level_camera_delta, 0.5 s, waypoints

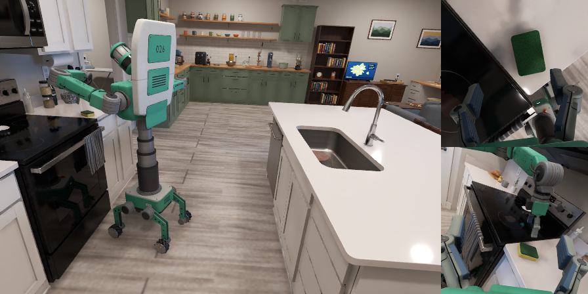R -786 386 2085, -58 7 -81, -79 -26 55, 116. L -1039 497 1964, -27 95 17, 53 0 85, 93. Base. Camera 624, 2 39 92, 100 -4 0

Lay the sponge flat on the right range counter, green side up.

done
